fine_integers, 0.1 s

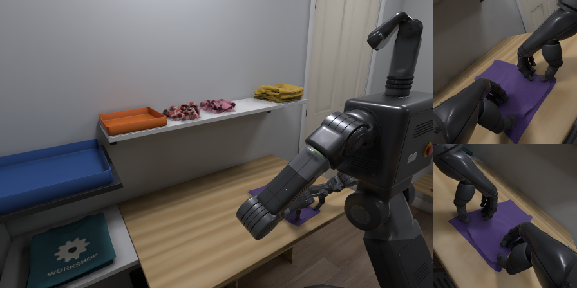R 245 -14 795, 6 18 -98, 93 36 12, 19, tips 18 32 122, 21 64 124, 4 69 125, -13 66 121, -28 68 109. L 253 98 800, 7 -18 -98, -92 36 -14, 37, tips 17 -19 125, 21 -70 125, 4 -71 125, -12 -71 121, -28 -73 109. Base. Camera -360 841 1493, 81 -47 -35, -52 -85 -5
24478,-1407,79541,-17309,-25459,-2851,1895,1802,3229,12209,2069,6378,12412,441,6869,12466,-1251,6625,12118,-2760,6799,10914,25295,9838,79976,17267,-25568,3004,3692,1675,-1855,12469,2077,-7029,12546,427,-7065,12507,-1233,-7107,12148,-2769,-7268,10947,0,0,0

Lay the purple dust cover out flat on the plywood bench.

24601,-1504,80017,-17265,-25526,-2865,1514,1603,3284,12165,2073,6442,12418,406,6877,12440,-1251,6774,12168,-2761,6948,10914,25209,10148,79893,17286,-25629,2923,5581,882,-359,12370,2077,-7529,12546,427,-7565,12507,-1233,-7607,12148,-2769,-7868,10947,21,15,1
